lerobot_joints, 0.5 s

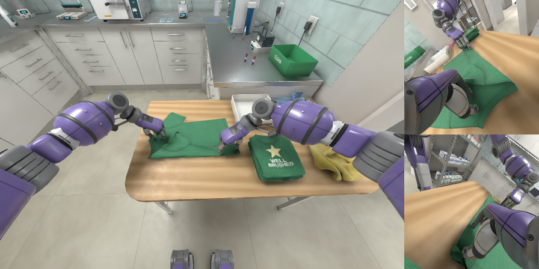R joints 84 42 -78 84 105 -64 -75, 466 -112 822, 0 2 -100, -25 97 2, 31, tips 15 15 124, 15 79 126, 6 43 74, -10 40 66. L joints 74 41 -54 68 96 -73 -76, 530 203 816, 0 0 -100, -4 100 0, 6, tips 15 -32 124, 15 -62 125, 6 -43 74, -10 -40 66. Torso joints 442. Base. Head 0 52. Camera 157 0 1319, 62 0 -78, 0 -100 0
{"right_j1.pos": 83.5, "right_j2.pos": 42.0, "right_j3.pos": -77.8, "right_j4.pos": 84.2, "right_j5.pos": 105.4, "right_j6.pos": -64.0, "right_j7.pos": -75.0, "right_grip.pos": 33, "right_thumb_x.pos": 14.5, "right_thumb_y.pos": 14.9, "right_thumb_z.pos": 124.3, "right_index_x.pos": 14.9, "right_index_y.pos": 79.3, "right_index_z.pos": 125.6, "right_middle_x.pos": 6.4, "right_middle_y.pos": 43.4, "right_middle_z.pos": 74.4, "right_ring_x.pos": -9.8, "right_ring_y.pos": 40.4, "right_ring_z.pos": 65.8, "left_j1.pos": 73.8, "left_j2.pos": 40.5, "left_j3.pos": -54.4, "left_j4.pos": 67.7, "left_j5.pos": 96.2, "left_j6.pos": -72.7, "left_j7.pos": -76.4, "left_grip.pos": 6, "left_thumb_x.pos": 15.3, "left_thumb_y.pos": -31.7, "left_thumb_z.pos": 123.8, "left_index_x.pos": 15.5, "left_index_y.pos": -62.0, "left_index_z.pos": 124.9, "left_middle_x.pos": 6.4, "left_middle_y.pos": -43.5, "left_middle_z.pos": 74.4, "left_ring_x.pos": -9.9, "left_ring_y.pos": -40.4, "left_ring_z.pos": 66.0, "t1.pos": 442.1, "forward.pos": 0.0, "left.pos": 0.0, "turn_left.pos": 0.0, "pan.pos": -0.1, "tilt.pos": 51.7}

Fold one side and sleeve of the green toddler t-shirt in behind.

{"right_j1.pos": 83.7, "right_j2.pos": 42.6, "right_j3.pos": -77.4, "right_j4.pos": 84.2, "right_j5.pos": 105.7, "right_j6.pos": -64.6, "right_j7.pos": -75.5, "right_grip.pos": 32, "right_thumb_x.pos": 14.6, "right_thumb_y.pos": 14.8, "right_thumb_z.pos": 124.3, "right_index_x.pos": 14.9, "right_index_y.pos": 78.2, "right_index_z.pos": 124.6, "right_middle_x.pos": 5.7, "right_middle_y.pos": 43.5, "right_middle_z.pos": 74.3, "right_ring_x.pos": -9.8, "right_ring_y.pos": 40.4, "right_ring_z.pos": 65.9, "left_j1.pos": 73.8, "left_j2.pos": 40.5, "left_j3.pos": -54.4, "left_j4.pos": 67.5, "left_j5.pos": 96.1, "left_j6.pos": -72.7, "left_j7.pos": -76.4, "left_grip.pos": 0, "left_thumb_x.pos": 15.3, "left_thumb_y.pos": -38.5, "left_thumb_z.pos": 121.9, "left_index_x.pos": 16.5, "left_index_y.pos": -55.1, "left_index_z.pos": 122.8, "left_middle_x.pos": 6.5, "left_middle_y.pos": -43.5, "left_middle_z.pos": 69.2, "left_ring_x.pos": -9.9, "left_ring_y.pos": -40.4, "left_ring_z.pos": 60.9, "t1.pos": 442.0, "forward.pos": 0.0, "left.pos": 0.1, "turn_left.pos": 0.0, "pan.pos": -0.1, "tilt.pos": 51.7}
